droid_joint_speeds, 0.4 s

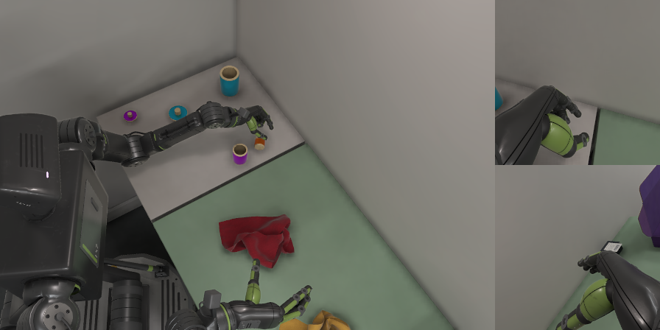R joints 51 55 -24 130 -134 70 -62, 510 -177 1210, 52 79 -33, 83 -56 -5, 96, tips 15 -12 123, 21 106 124, 4 106 125, -13 107 122, -28 104 102. L joints 14 24 9 104 10 -69 70, 567 391 914, 57 -32 -76, -51 -86 -2, 17, tips 14 -25 124, 16 -69 127, 7 -43 74, -10 -40 64, -22 -40 58. Torso joints 432. Base. Camera 397 -431 2118, 7 50 -86, 100 -10 2

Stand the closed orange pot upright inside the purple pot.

[0.00, 0.00, 0.00, 0.00, 0.00, 0.00, 0.00, 0.00, 0.000, 0.000, 0.000, 0.000, 0.000, 0.000, 0.000, 0.000, 0.000, 0.000, 0.000, 0.000, 0.000, 0.000, 0.000, -0.06, 0.45, 0.05, -0.32, 1.07, 0.32, -0.83, 0.83, 0.002, -0.003, 0.000, -0.001, 0.007, -0.003, 0.000, 0.000, 0.000, 0.000, -0.001, 0.005, -0.001, 0.003, 0.003, 0.000, 0.000, 0.000, 0.000]
